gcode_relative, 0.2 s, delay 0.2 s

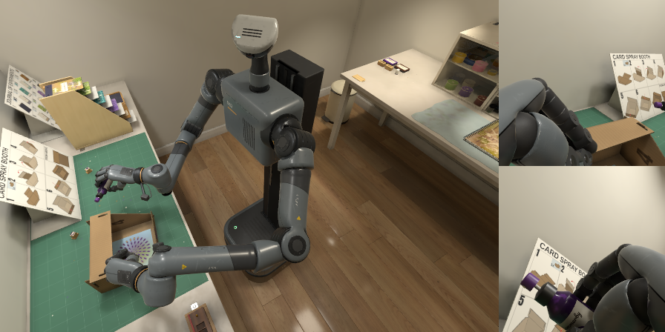R 632 -197 986, 66 -41 -63, 47 -42 77, 27, tips 16 24 123, 25 67 124, 6 67 125, -14 66 121. L 648 137 1022, -15 -74 -66, -89 39 -24, 0, tips 13 -40 122, 24 -48 124, 6 -51 125, -13 -52 120. Base. Camera 518 627 1786, -36 -55 -75, -82 58 -2

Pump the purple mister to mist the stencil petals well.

T1 G91 G1 X4.2 Y-19.2 Z-1.8 A3.4 B4.7 C-5.2 S11.9
T2 G91 G1 X-3.5 Y18.9 Z6.4 A5.4 B-5.0 C-1.9 S0.0
